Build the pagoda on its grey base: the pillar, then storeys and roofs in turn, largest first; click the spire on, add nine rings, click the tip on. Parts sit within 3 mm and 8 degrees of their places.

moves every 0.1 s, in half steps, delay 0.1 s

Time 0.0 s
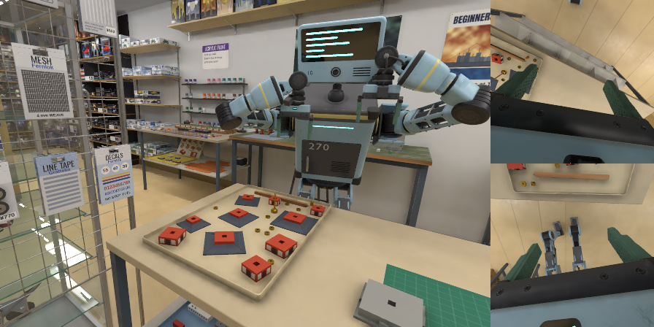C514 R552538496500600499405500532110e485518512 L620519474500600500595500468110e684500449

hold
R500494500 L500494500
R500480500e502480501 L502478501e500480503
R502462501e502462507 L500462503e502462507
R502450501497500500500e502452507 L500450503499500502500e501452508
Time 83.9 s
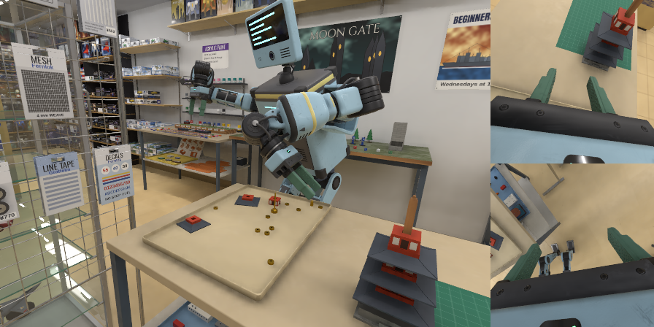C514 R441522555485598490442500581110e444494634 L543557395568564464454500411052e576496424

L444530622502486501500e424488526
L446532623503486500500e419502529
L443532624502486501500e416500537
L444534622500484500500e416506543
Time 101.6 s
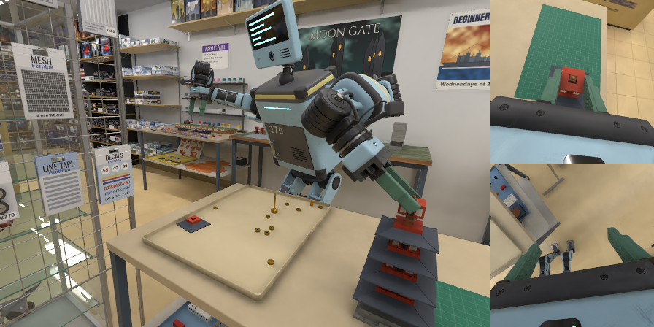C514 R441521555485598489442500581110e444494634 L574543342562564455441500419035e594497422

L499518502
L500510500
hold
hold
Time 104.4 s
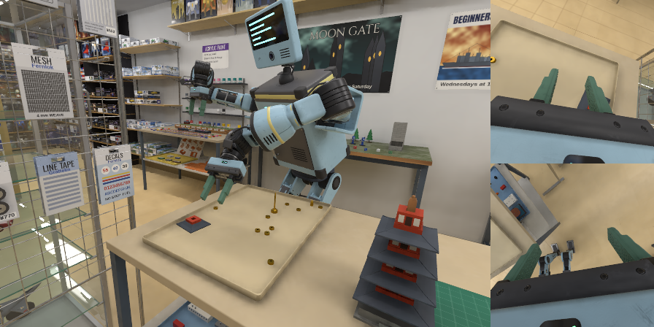C514 R441521555485598489442500581110e444494634 L474572413462564434414500550046e561501429

L426544556500538500500
L456546531500526500500
L481536513502514501500
L495518503
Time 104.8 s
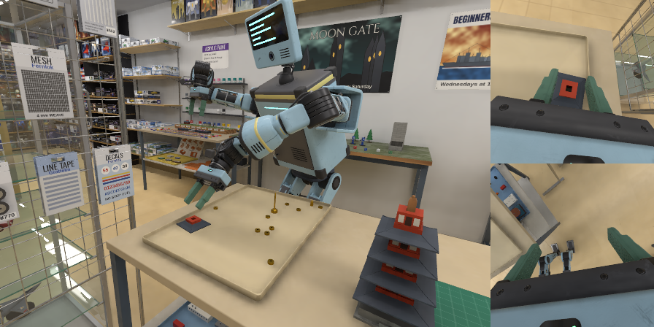C514 R441521555485598489442500581110e444494634 L463581422449565443426500567046e555507432

L498502499499502502500
hold
L501500498500500500500
hold
L501504498
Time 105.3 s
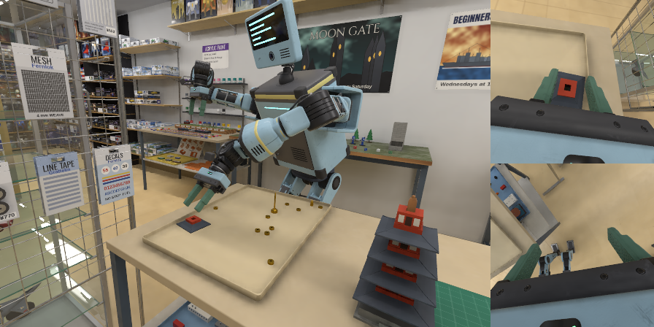C514 R441521555485598489442500581110e444494634 L463582422448564444427500568046e556507432

L503520500e495506503
L503536500
L502542501
L503540500
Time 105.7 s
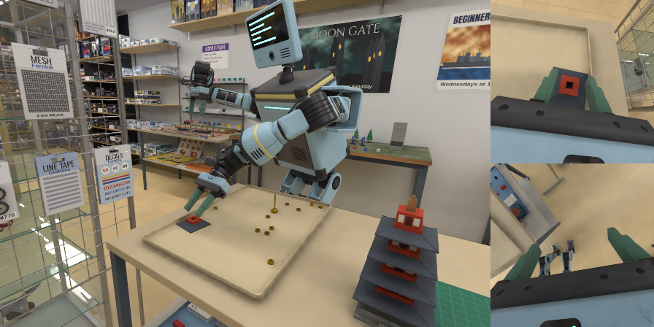C514 R441521555485598489442500581110e444494634 L463588422448564444427500568046e554511432

L502524501
hold
hold
hold
L498498499500500500460
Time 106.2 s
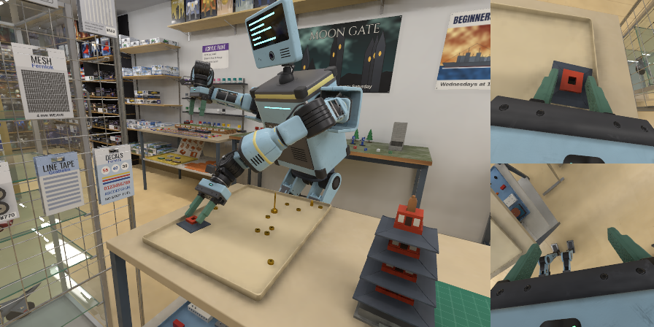C514 R441521555485598489442500581110e444494634 L464591422448564444427500568046e554513433

L498500499500500500460
L500500500500500500460
hold
L501496498
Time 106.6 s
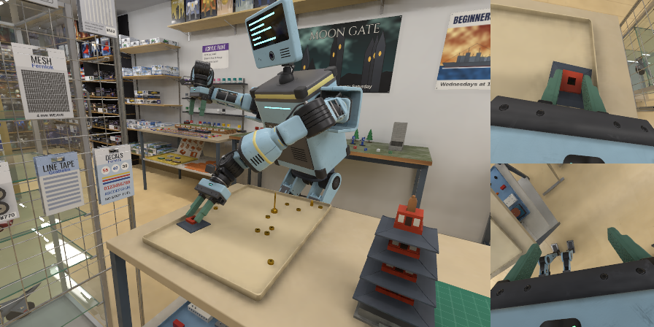C514 R441521555485598489442500581110e444494634 L463591422448564444427500568033e554513433

L503478497
L508456494500496500500
L533442475500484500500
L558434454500470500500e536458481
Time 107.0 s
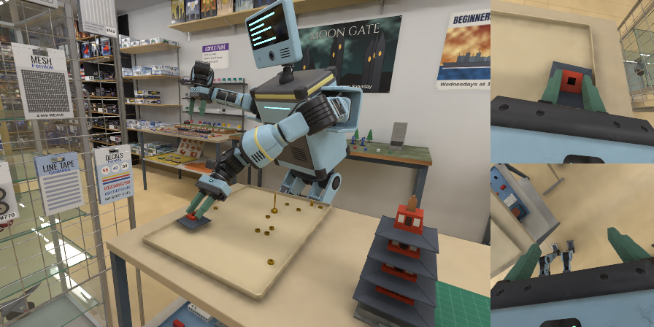C514 R441521555485598489442500581110e444494634 L465585420449564442425500566033e557508431

L579436438500458500500e545456480
L594442427500450500500e549462481
L599446423500448500500e551470482
L600448424501448498500e548474485
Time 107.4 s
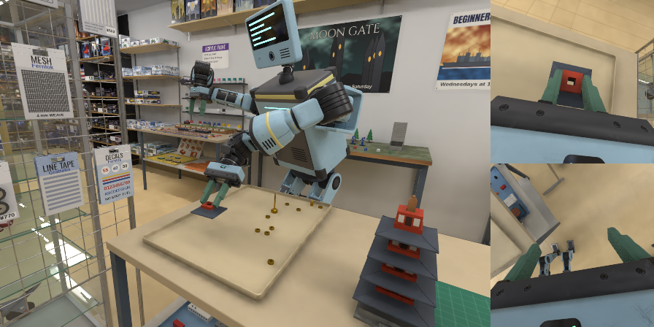C514 R441521555485598489442500581110e444494634 L483571406470564429408499539033e568500426

L602446426501448498500
L602444426500448500500
L602446429498448499500
Re500500500 L601444430498448499500e541480494
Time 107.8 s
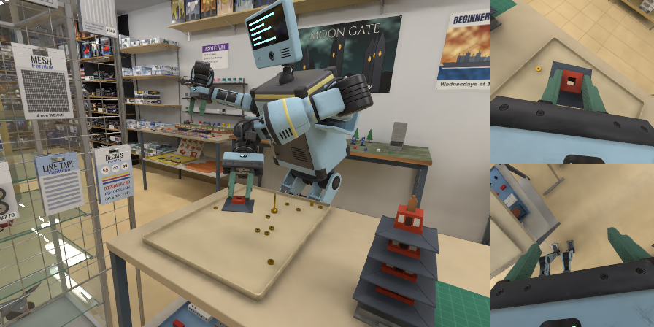C514 R441521555485598489442500581110e444494634 L505559390498564423400499502033e579496424

L601444430501446498500e538478498
L601444430501448498500e535482498
L601446433498448499500
L598444433498448499500
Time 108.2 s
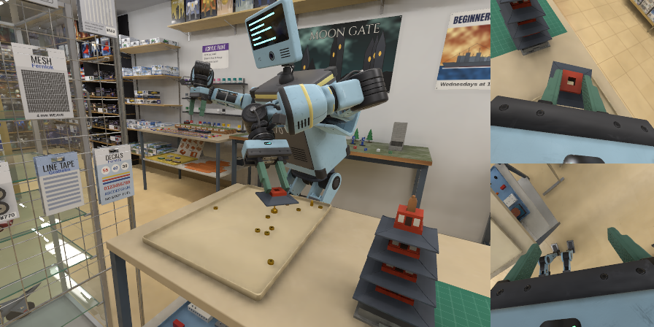C514 R441521555485598489442500581110e444494634 L527547375528564429407500464033e587492423

L598446433500448500500
L597446435500450500500
L592454441498456499500e502490501
L583462446498462499500
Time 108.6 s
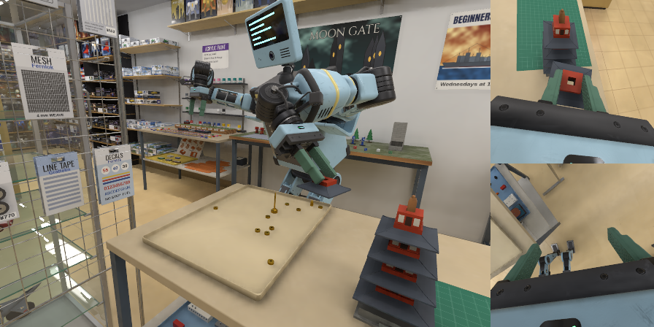C514 R441521555485598489442500581110e444494634 L548535361553565445428500431033e589491423

L564474459498472499500
L545488470500484500500
L524496483500494500500
L507498495498498499500
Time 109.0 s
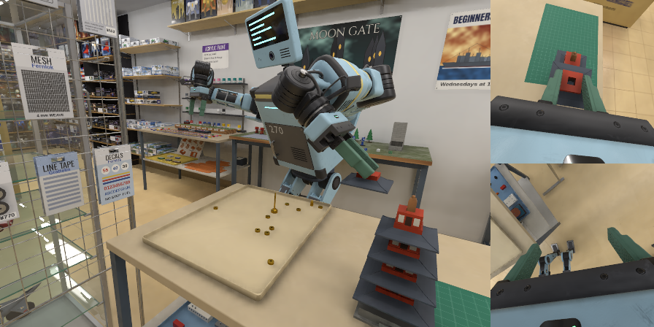C514 R441521555485598489442500581110e444494634 L561531352562565455441500419033e589491423

hold
hold
L519502487
L537502471
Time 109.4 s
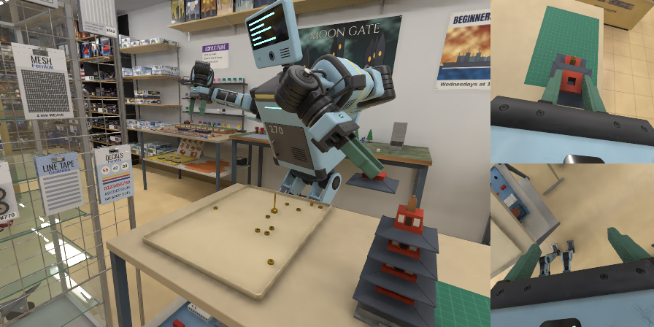C514 R441521555485598489442500581110e444494634 L561530352562564455441500419033e590491423

L549502462
L549500462
L538506472
L522514482
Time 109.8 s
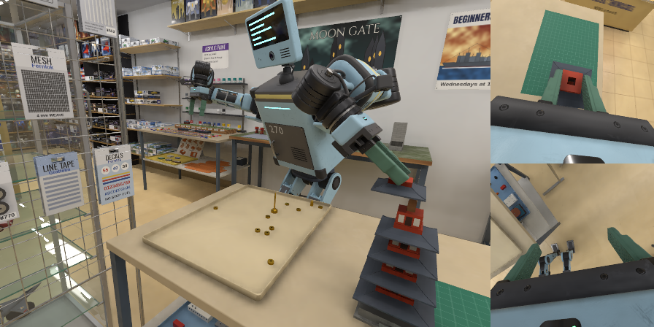C514 R441521555485598489442500581110e444494634 L572531344562564455442500419033e593493423

L510520490
L504522498
L500514500
L500504500
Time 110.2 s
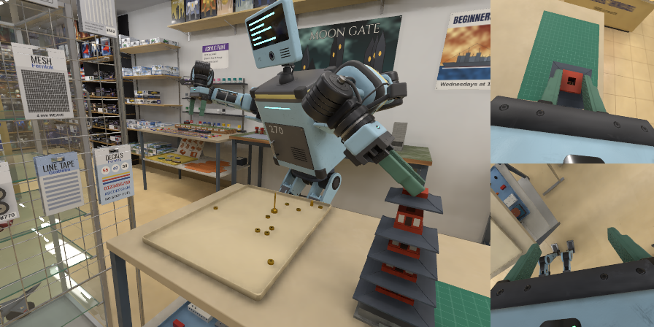C514 R441521555485598489442500581110e444494634 L574535342562564455441500419033e594495422

L499500502
hold
L500500500
L501508498
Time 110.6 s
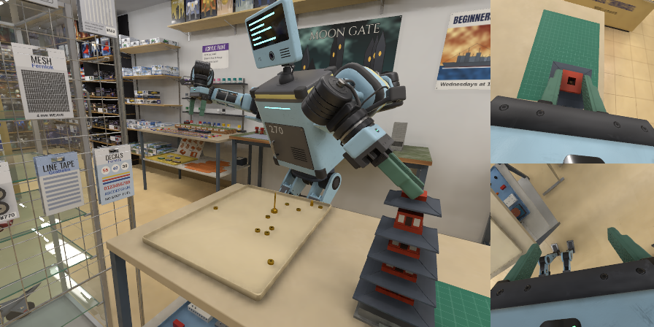C514 R441521555485598489442500581110e444494634 L574535343562564455441500419033e594495422

L501516498e499500502
L500518500500502500500
L499514502
L500508500
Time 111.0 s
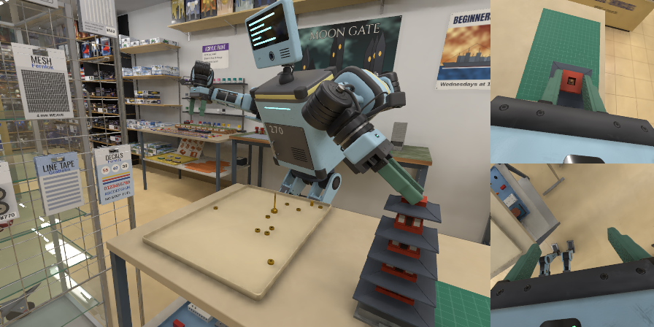C514 R441521555485598489442500581110e444494634 L574538342562564454441500419033e594495422

hold
L500502500
hold
L500502500502500501511
hold
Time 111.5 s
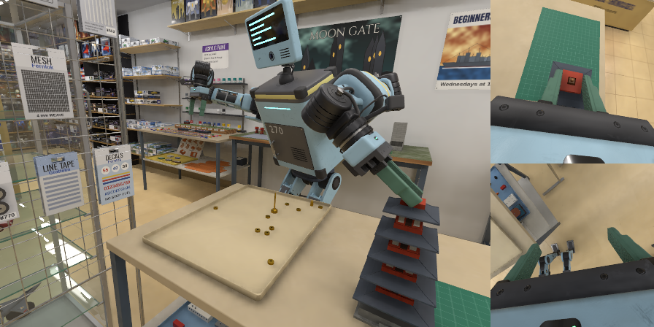C514 R441521555485598489442500581110e444494634 L574539343562564454441500419037e594495422

hold
hold
L499498502
L487486510
L471470520
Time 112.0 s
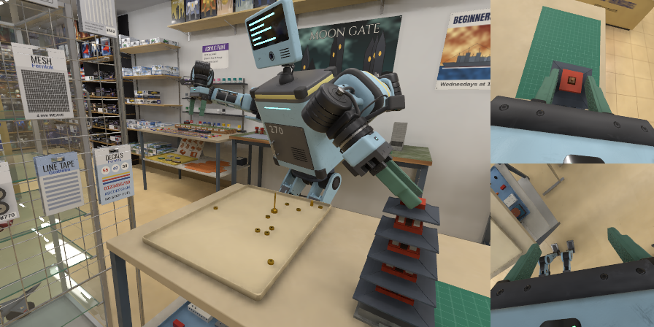C514 R441521555485598489442500581110e444494634 L573538343562564455441500419044e594495422

L458458530
L451452538
L448450548
L445454558e481470508
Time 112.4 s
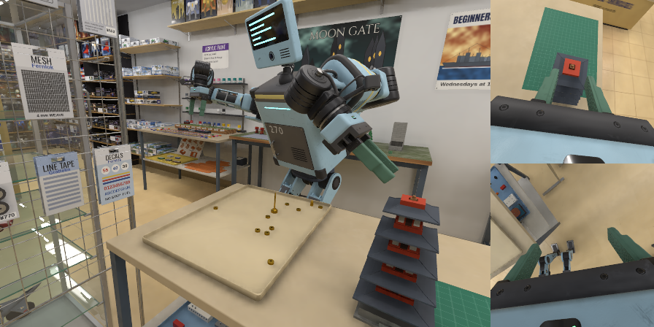C514 R441521555485598489442500581110e444494634 L562528352562564454441500420044e591490423

L445464574502498501500e487468510
L446474588
L451486602503498503500e495478506
L452494613e493458515
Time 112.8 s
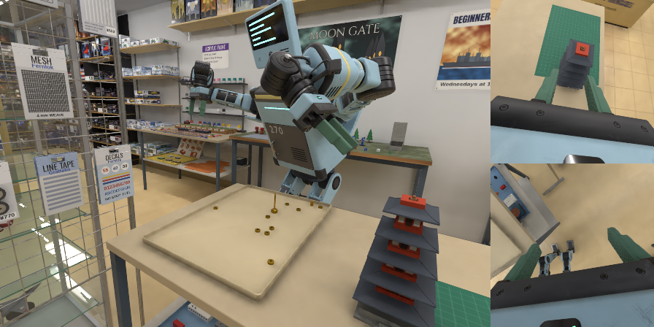C514 R441521555485598489442500581110e444494634 L551522370561565455441500419044e589484425

L455502618503498503500e485444521
L457504620503498503500e478448524
L457506620505498504500e471452526
L458510621505498504500e464462525
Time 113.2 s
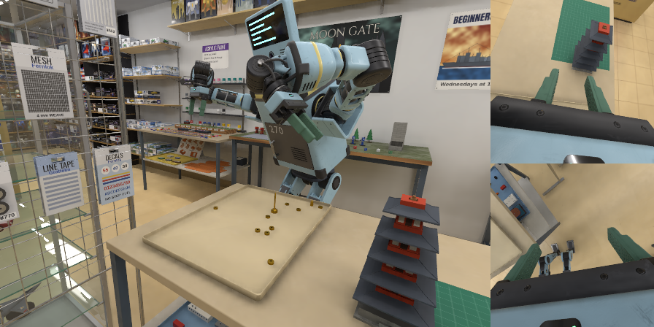C514 R441522555485598490442500581110e444495634 L541522396560567456441500419044e584473430

L459516619505498504500e461476520
L461528618505498504500e456488516
L465546613506496505500e454500512
L471564608505496507500e452512508
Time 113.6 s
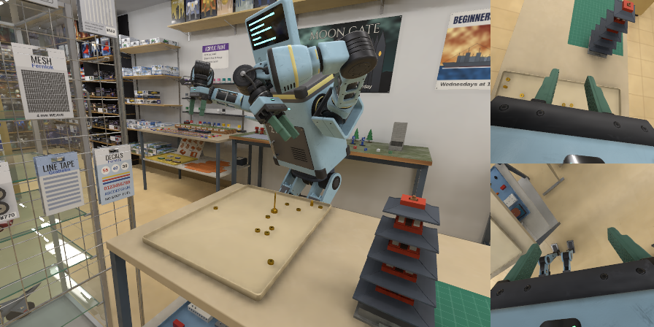C514 R441521555485598489442500581110e444494634 L533528422558570458442500418044e575469434

L481582593505496507500e453524503
L491598578506498505500e457534499
L501614562506498505500e461546494
L505618551505498507500e465554492
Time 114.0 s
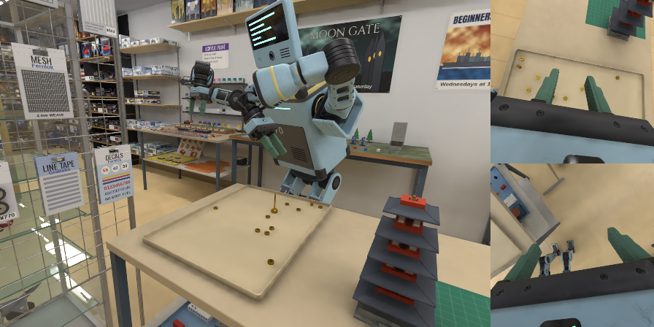C514 R441521555485598489442500581110e444494634 L531549439556573461443500418044e566476434

L507614539503498505500e467556493
L506608531503498505500e467558496
L502600523505498504500e471554497
L501590514e476550498
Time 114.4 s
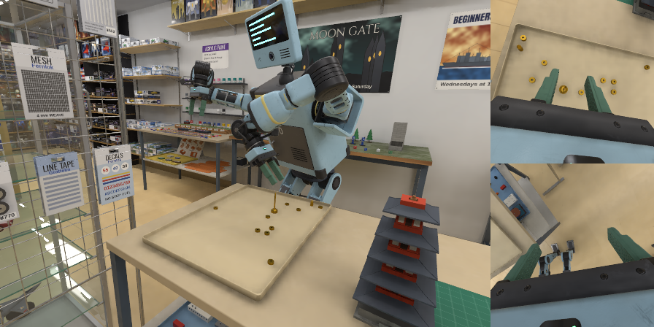C514 R441521555485598489442500581110e444494634 L532572446555576464445500417044e558489433

L501572506502500504500e480544502
L500552503e491534498
L500526500e494514501
hold
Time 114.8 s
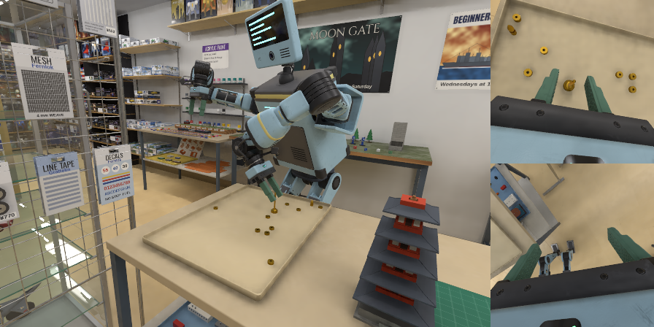C514 R441521555485598489442500581110e444494634 L532584447553577464445500417044e555496433

L500500500
hold
L500502500500500500492
L498520499e501526496
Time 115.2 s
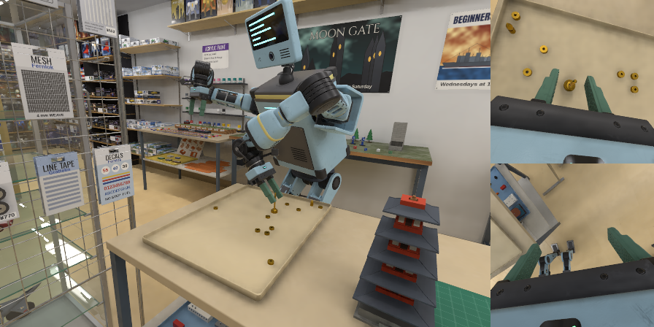C514 R441521555485598489442500581110e444495634 L532584447553577464445500417038e555496433

L497538497e499544494
L500546497e498544496
L498540499
L500524500
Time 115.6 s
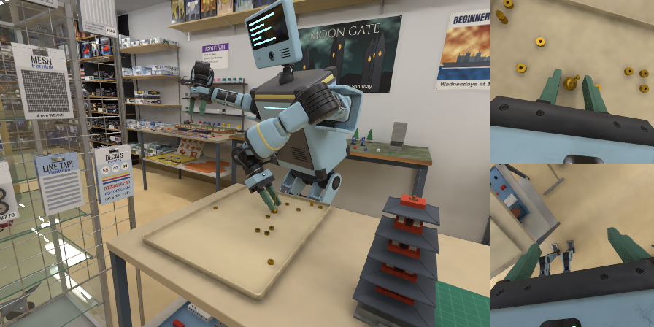C514 R441522555485598490442500581110e444495634 L532593447554577465445500417036e554504432

hold
hold
L500500500
L500500500500500500464
hold
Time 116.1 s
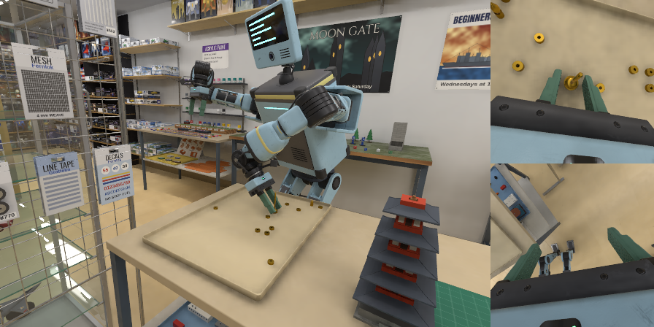C514 R441521555485598489442500581110e444495634 L532594447553577464445500417036e554505432

hold
hold
L500496500
L500478497
